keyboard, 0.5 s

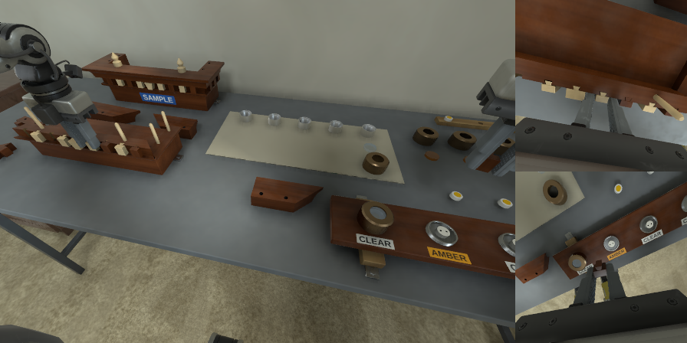R 320 209 220, 0 100 0, 89 0 -46, 19. L -403 326 413, 1 100 0, 98 -1 -20, 24. Base. Head 12 46. Camera 1227, 0 72 69, 100 0 0

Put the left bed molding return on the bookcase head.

R> x19 L> d30 r65 s5 q15
